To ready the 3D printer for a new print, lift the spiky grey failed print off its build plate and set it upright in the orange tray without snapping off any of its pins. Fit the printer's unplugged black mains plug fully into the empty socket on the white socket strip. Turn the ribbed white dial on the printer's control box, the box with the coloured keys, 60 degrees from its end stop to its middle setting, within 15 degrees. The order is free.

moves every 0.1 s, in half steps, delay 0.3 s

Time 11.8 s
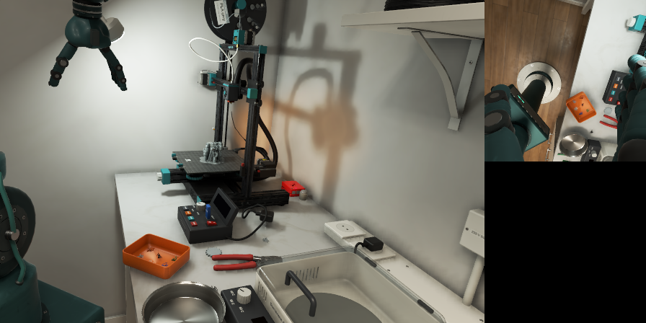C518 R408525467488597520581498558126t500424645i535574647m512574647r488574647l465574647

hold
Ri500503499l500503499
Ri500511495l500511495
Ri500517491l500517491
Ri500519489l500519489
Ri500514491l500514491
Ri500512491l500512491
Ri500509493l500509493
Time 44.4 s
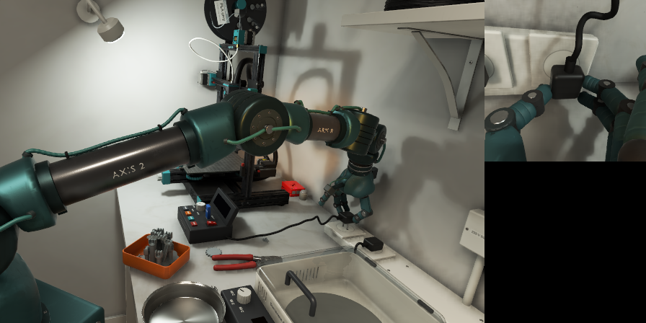C518 R585604472509596525449483584030t500476643i535581644m512526646r488523646l465585642

R498510500
hold
hold
R498516500498500501500
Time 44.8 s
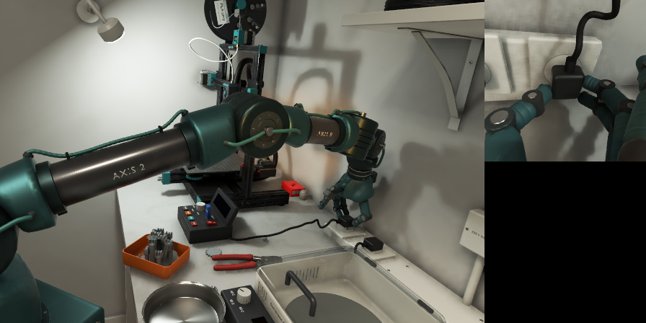C518 R585606472510596525449483584030t500476643i535581644m512526646r488523646l465585642

R499526498
R497532497497500503500
R497540497
R495546497
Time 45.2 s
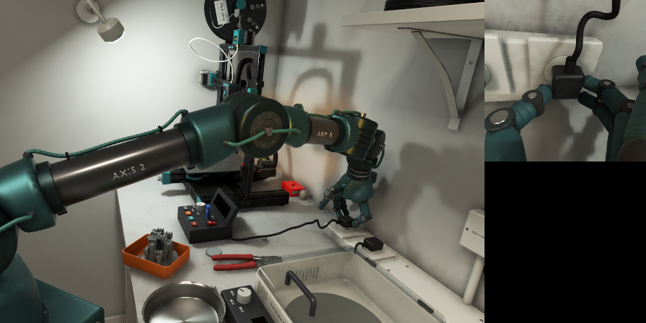C518 R585607472510596525449484584029t500476643i535581644m512526646r488523646l465585642

R495548497497500503500
R495548497497500505500
hold
hold
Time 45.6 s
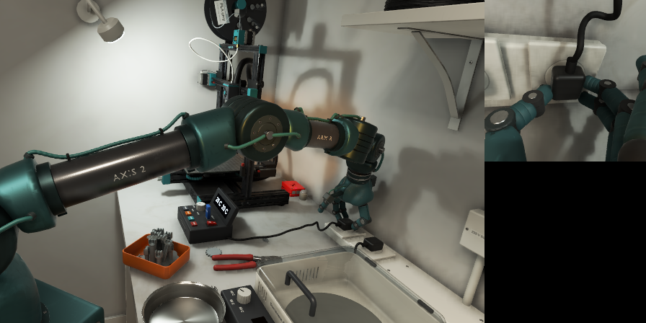C518 R586609472509596525449483584029t500478642i535581644m512527646r488524646l465585642

R494532499497500503500
R496518499498500501500
R498506500
R500496500498500500500t500530486i500499500m500471490r500471489
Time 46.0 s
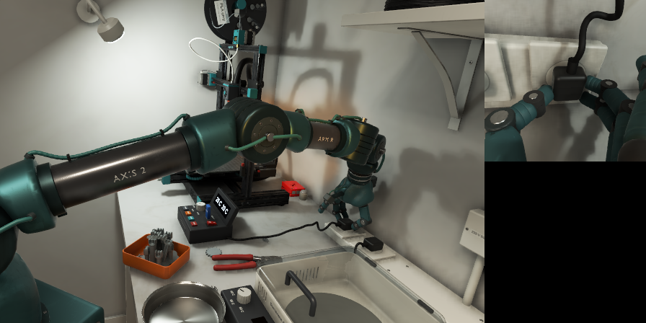C518 R586609472509596525449482584029t500478642i535581644m512527646r488524646l465585642

R500496500500500500500t500511497m500490498r500489498
R500496498t500500499i500501500m500501500r500500501
Rt500500499i500501500r500501500
Rt500500499
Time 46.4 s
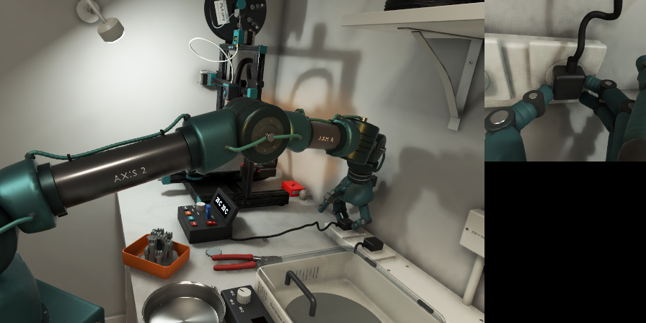C518 R586608472509596525449483584030t500477642i535580644m512527646r488524646l465585642

R500498500t500500499m500500499r500500499
Rt500498499m500502499r500502499
Rt500492501i500507496m500505500r500506500l500506496
R500500500t500489502i500512493m500506501r500507500l500509494
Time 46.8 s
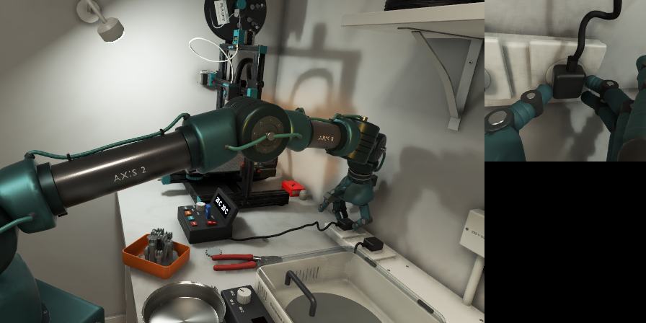C518 R586608472509596525449483584035t500475642i535581644m512530646r488527646l465585642

Rt500491502i500516489m500504501r500505500l500513491
Ri500514490m500501500r500502500l500512491
Rt500497501m500498500
Ri500507494l500505495
Rl500503497
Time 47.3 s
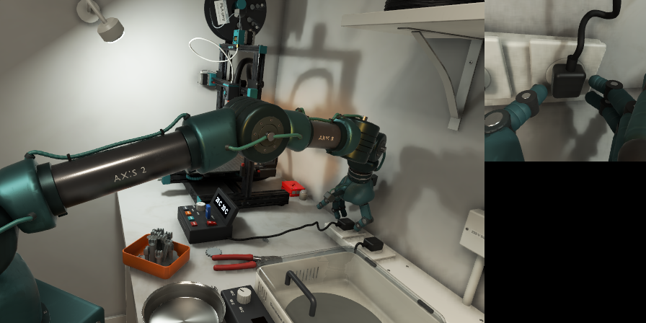C518 R586608472509596525449483584049t500467643i535594637m512535647r488533646l465595636

R500498500i500503497
R500482500i500504497l500504496
R500462498t500498500m500502500r500502500l500504496
R498444491t500494500m500505500r500505500
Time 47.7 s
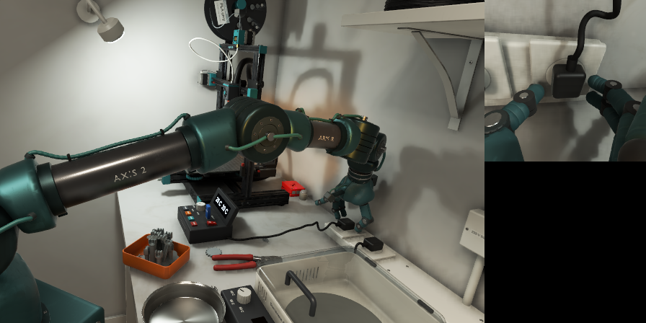C518 R586608472509596525449483584050t500465644i535599632m512533647r488533646l465599632

R493434480t500491500i500501499m500509500r500509500
R484430455t500488500m500511500r500511500
R479436433
R477440425
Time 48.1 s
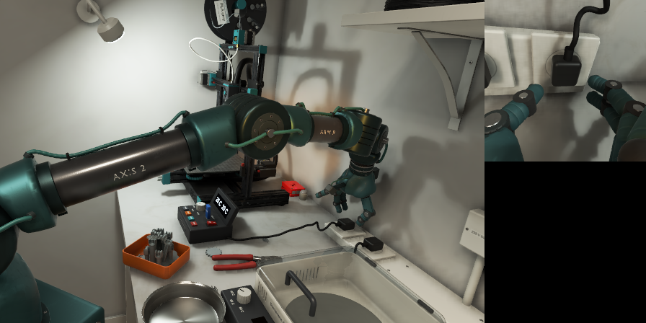C518 R585597470509596525449483584057t500462644i535603629m512537647r488537646l465599632

R478448431
R484460449
R488474466
R494488482
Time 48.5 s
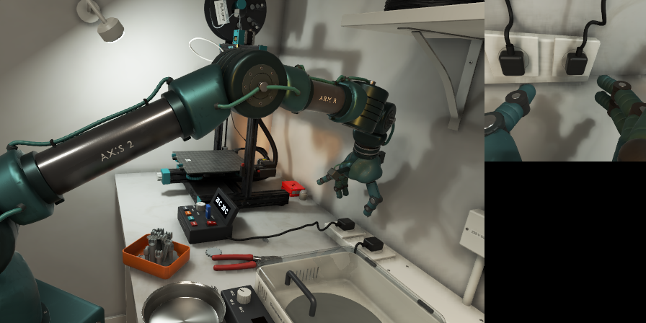C518 R581585457509596525449483584073t500454644i535602629m512545647r488545646l465599632

hold
hold
hold
hold
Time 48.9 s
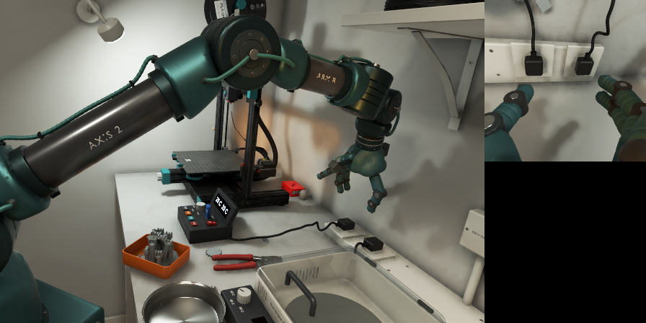C518 R579580450509596525449483584074t500453644i535602629m512545647r488545646l465599632

hold
hold
hold
hold
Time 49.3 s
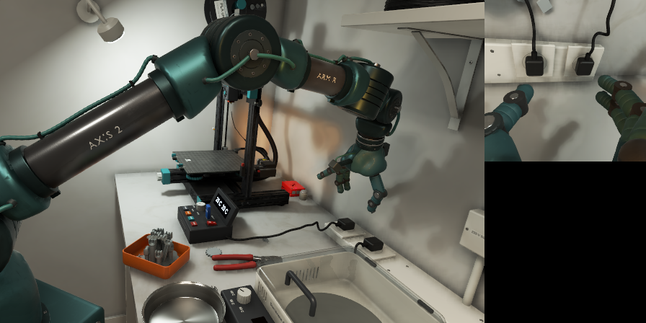C518 R579580450509596525449483584074t500453644i535602629m512545647r488545646l465599632

hold
hold
hold
hold
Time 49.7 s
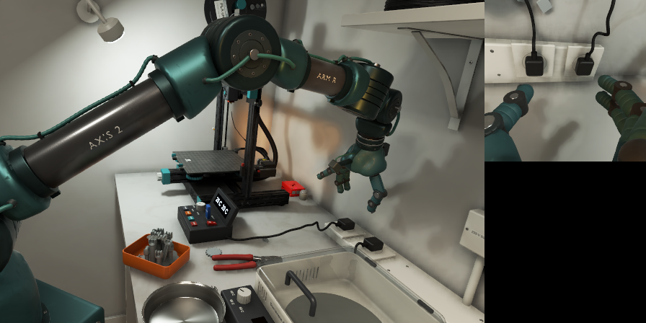C518 R579580450509596525449483584074t500453644i535602629m512545647r488545646l465599632

done
